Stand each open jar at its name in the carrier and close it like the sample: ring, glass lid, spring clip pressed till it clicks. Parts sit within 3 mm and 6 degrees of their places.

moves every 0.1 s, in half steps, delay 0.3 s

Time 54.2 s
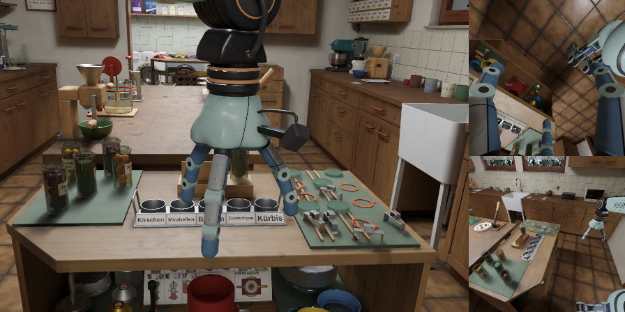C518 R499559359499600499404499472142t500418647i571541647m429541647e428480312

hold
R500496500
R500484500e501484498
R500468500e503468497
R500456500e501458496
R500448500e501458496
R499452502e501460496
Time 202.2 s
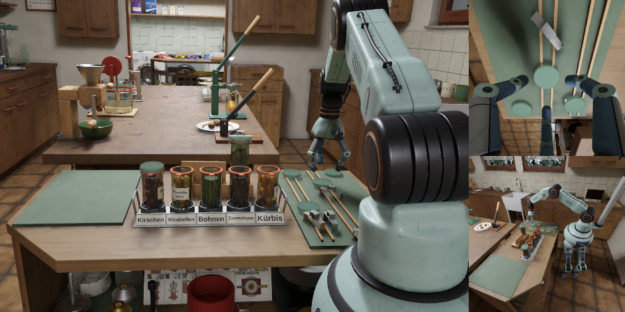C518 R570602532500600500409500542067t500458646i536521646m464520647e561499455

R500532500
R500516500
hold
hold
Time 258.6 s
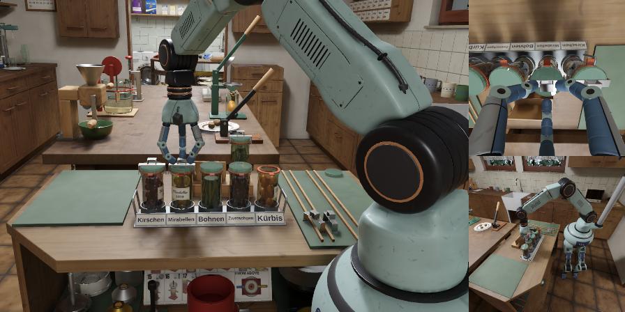C518 R468583484503600496410505543033t500476646i521512646m479512647e510481422

R573462466502534501500
R596472454502546501500m499500500
R605486451503550499500
R606500454501550498500
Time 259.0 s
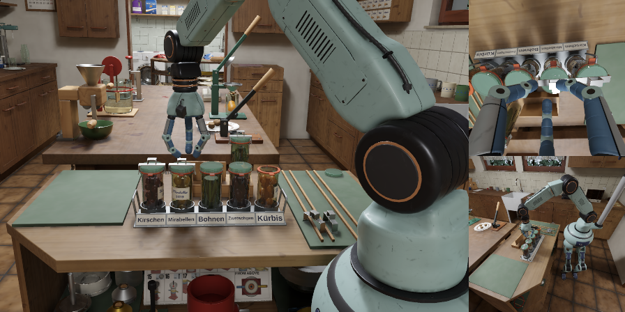C518 R474577481504600497415505553035t500475646i522513647m478513647e513477419

R610506457501552498500
R611514466501552498500
R613522473503552499500
R613528479503552499500
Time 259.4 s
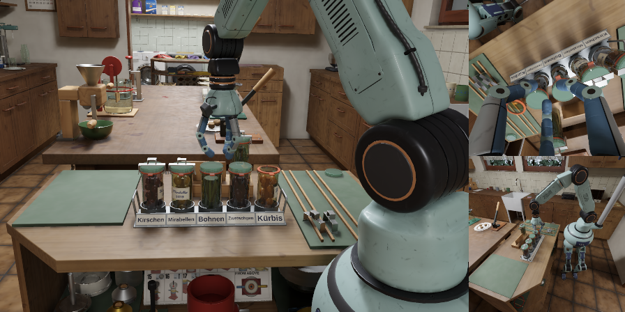C518 R497574471502600498440503580035t500475646i522513647m477513647e525464408

R613534483501552498500
R611538491501548498500
R611542495503548499500
R610544499502548501500
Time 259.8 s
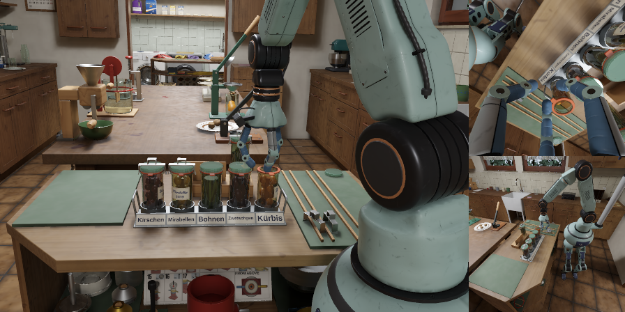C518 R521579465501600499475501597035t500474646i522513647m477513647e535458403

R611546504500548500500
R603546507501544498500
R595544507503540499500
R570534505503530499500
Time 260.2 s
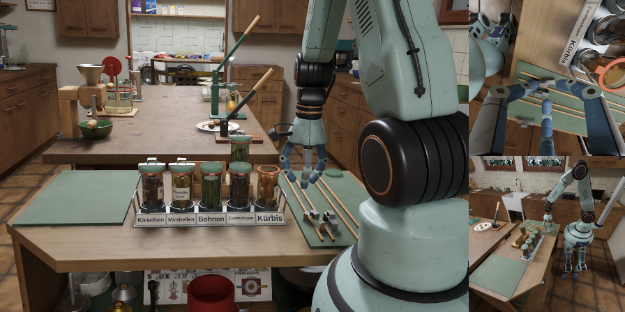C518 R545588464500600499511501599035t500474646i522513647m477513647e543458408

R546522503501520498500
R520510503501510498500
R506502502
hold
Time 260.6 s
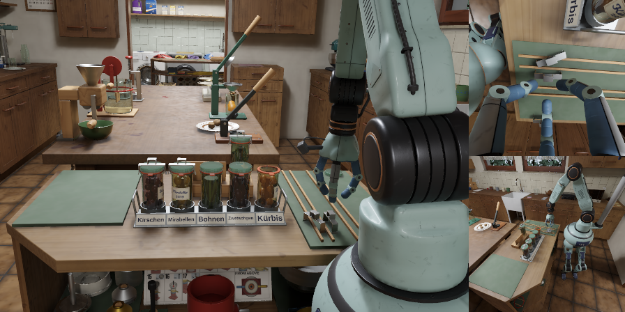C518 R563597465499600500537500593035t500474646i522513647m477513647e551461417

hold
hold
hold
hold
R499512502
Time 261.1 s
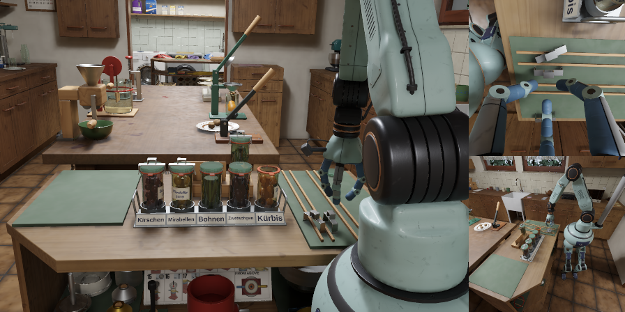C518 R564597465500600500540500592035t500474646i522513647m477513647e553462418

R499524504
R499538504500498500500
R499546504
R499542502
R500528500
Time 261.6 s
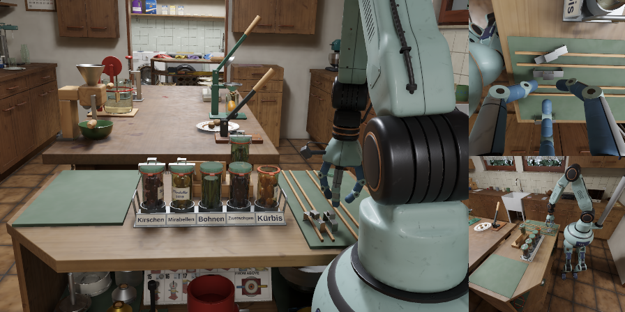C518 R564600465500600500540500592035t500474646i522513647m477513647e553463421

R500512500500500500500
hold
R500500500
Rt500504500i496497500m505497500
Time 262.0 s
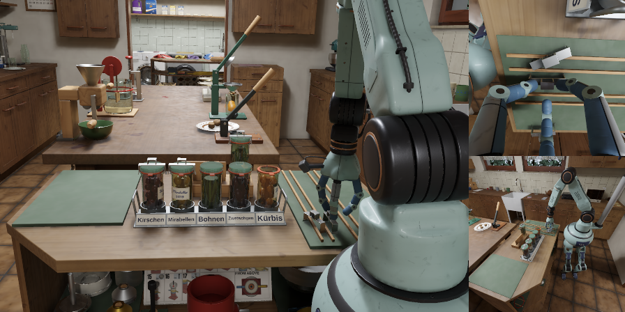C518 R564608466500600500539500592035t500474646i522513647m477513647e553468428

hold
Rt500504500i496497500m505497500
Rt500504500i496498500m505497500
Rt500504500i496498500m505497500
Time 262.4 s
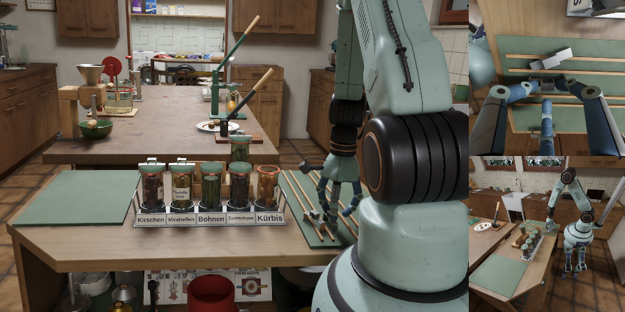C518 R564608466500600500539500592031t500477646i520512647m480512647e553468428

Rt500499500i500500499m505497500
Ri501500500m505497500
Rm505497500
Rm505497500
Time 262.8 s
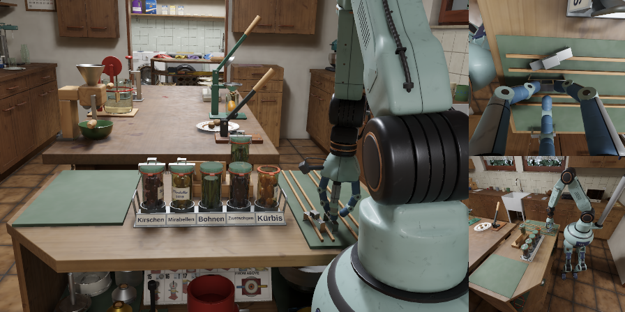C518 R564608466500600500539500592022t500480647i517511647m485508647e553468428

Rm505497499
Rm506497499
Rt500502499i496498498m503498498
Rt500506498i492495496m506497496
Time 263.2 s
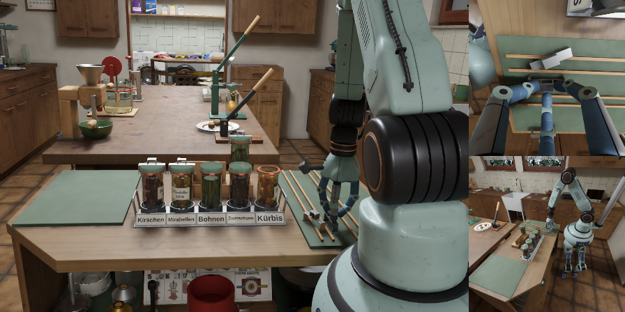C518 R564608466500600500539500592019t500478646i519511647m491505647e553468428

Rt500504501i495497500m502499501
Rt500501500i498498500m502499500
Rt500504498i494495497m506496497
Rt500506496i491493494m509495493
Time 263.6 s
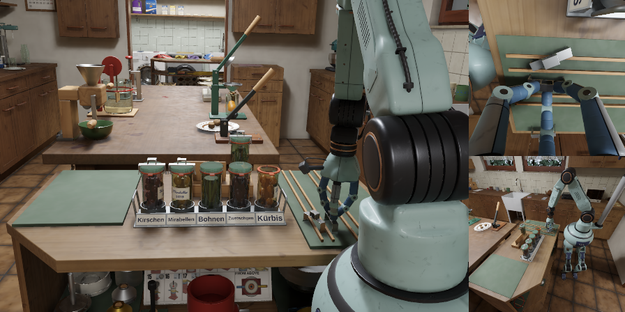C518 R564608466500600500539500592013t500480646i516510646m496502645e553468428

Ri492494495m507496495
Rt500505498i494496497m505498497
Ri497497498m502499498
Rt500504498i497496498
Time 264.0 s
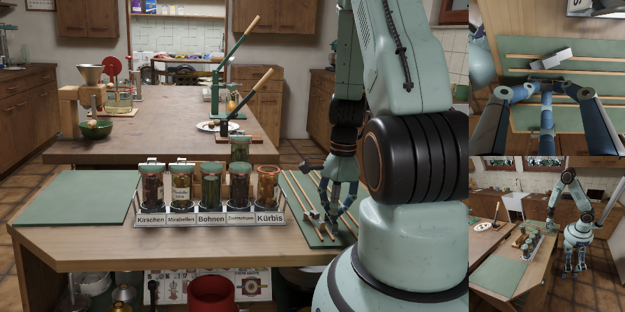C518 R564608466500600500539500592011t500479646i515509646m498501645e553468428

R500498500
R500488500i496495498
R496472501500498500500
R481450500500490500500
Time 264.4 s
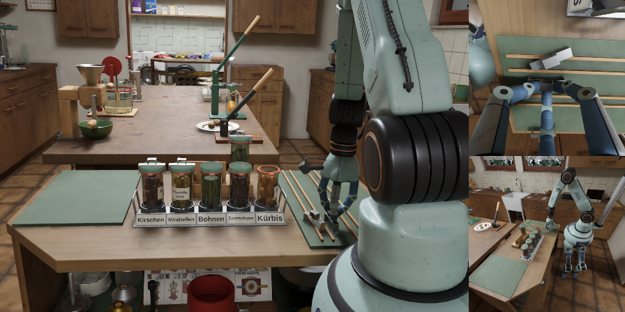C518 R564608466500600500539500592012t500480646i516510646m497502644e553468428

R462434500500480500500
R437426500500468500500
R417426502500458500500t500506498i494495497m503497498
R410428503498454499500i493494496m504497498
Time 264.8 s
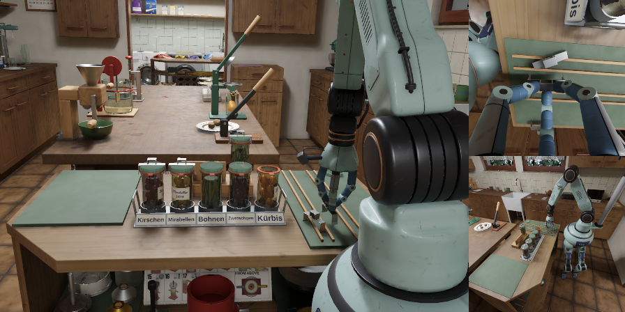C518 R561600466500600500534500594012t500479646i516509646m497501644e552464423

R410432503498454499500t500507498m505497498
R407434507499452502500m505497497
R401438511499448502500
R400448521499444502500i494493496
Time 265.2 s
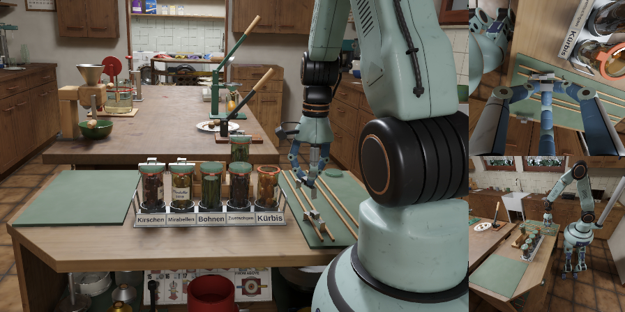C518 R544585466501600500504500600011t500480646i516509646m497501645e544458409

R399456529499444502500
R400466540497442501500
R401476549500440500500
R402490558500440500500
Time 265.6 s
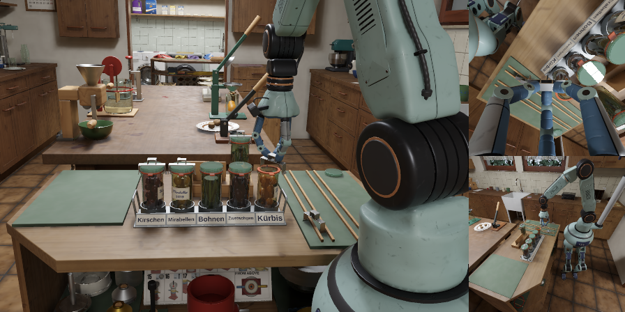C518 R523572470501600501464500593011t500480646i516509646m498501644e538457401

R405500561499442502500
R411508563499444502500
R421516558501450503500
R445522538501466503500
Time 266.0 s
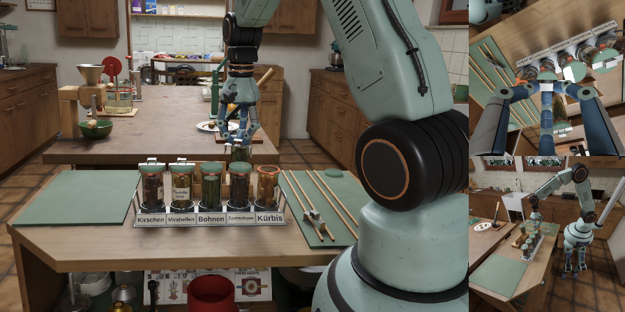C518 R502568481501600500428501569011t500480646i516509646m498501644e530462408

R470524519502482501500t500507497m503497498
R491514508502492501500
R499504504
hold
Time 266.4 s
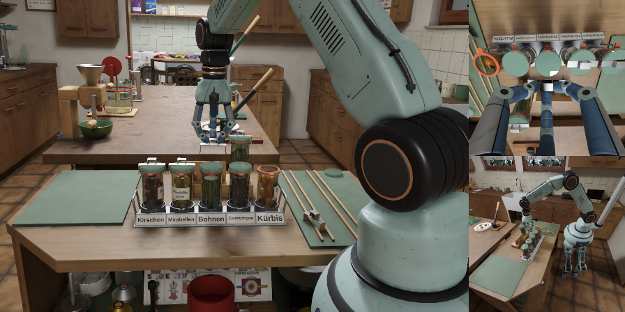C518 R487571491501600500410501543011t500480646i516509646m498501644e522472419

hold
hold
hold
hold
R500506487496500501500
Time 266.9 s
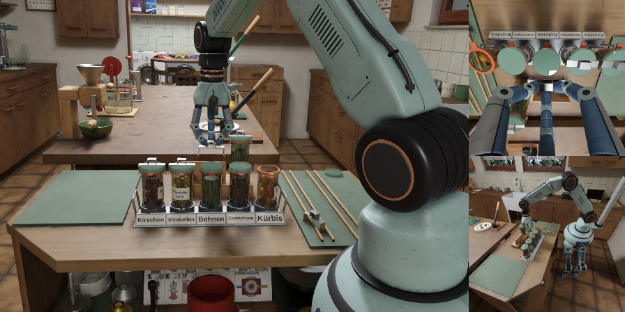C518 R486572492500600500409500541011t500480646i516509646m497501645e521473420

R502512475490502499500
R503518473488502498500
R501524477488500498500
R500528487492500499500
R501528496
